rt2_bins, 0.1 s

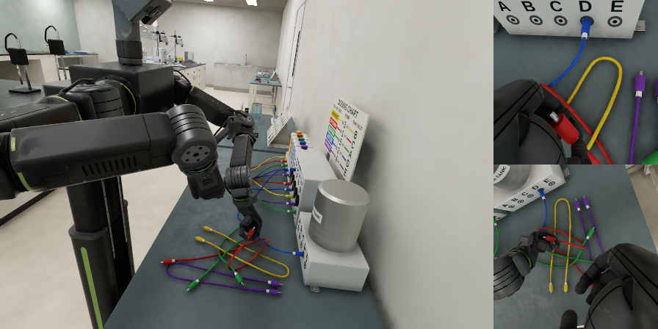R 328 -246 367, -25 92 -32, 42 -19 -89, 11, tips 15 23 90, 14 56 92, 5 37 62, -8 34 55, -18 33 50. L 426 -120 88, -19 -53 -83, -72 -50 48, 0, tips 14 -30 90, 16 -42 92, 6 -38 52, -9 -36 47, -18 -35 43. Base. Camera 415 -748 628, -2 91 -41, 99 6 9

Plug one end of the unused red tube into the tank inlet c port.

0 128 128 128 128 128 128 220 128 128 128 128 128 128 128 128 128 128 128 128 128 128 128 133 131 127 125 131 142 254 128 128 128 128 128 128 128 128 128 128 128 128 128 128 128 128 128 128
